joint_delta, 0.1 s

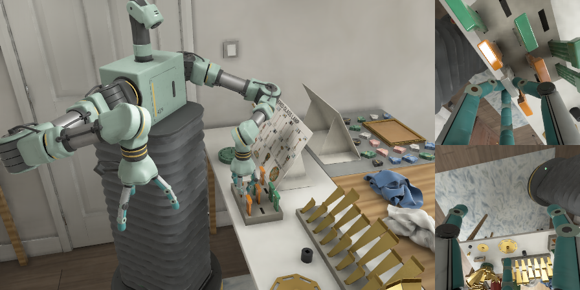R joints 116 85 -99 116 -128 131 75, 333 -451 372, 0 0 -100, 0 100 0, 142, tips 0 -82 147, 71 41 147, -71 41 147. L joints 71 22 -100 111 -142 99 102, 379 61 105, 0 0 -100, 77 64 0, 12, tips 0 18 146, 9 -8 144, -9 -8 144. Torso joints 431. Base. Camera 871 -1027 969, -42 77 -49, 88 47 -3

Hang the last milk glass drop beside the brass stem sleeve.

Ri500500500 L502500501503502502500488t500489495i494509496m505508496 B500500500
